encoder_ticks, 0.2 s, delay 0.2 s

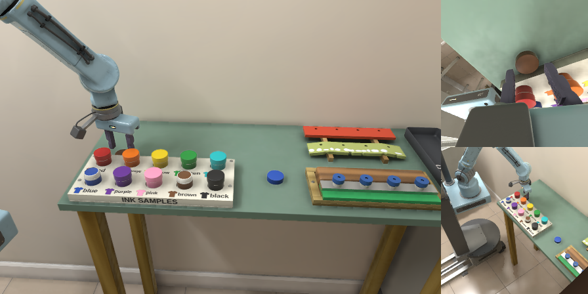R joints 49 26 8 117 -17 43 -44, 382 -296 38, 1 0 -100, -8 -100 0, 46. Torso joints 456. Base. Camera -274 -748 535, 80 20 -56, 24 -97 0
2608,2343,2142,3385,1857,2532,1553,46,456,0,0,2048

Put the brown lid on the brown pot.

2603,2369,2136,3398,1863,2486,1571,46,456,0,0,2048
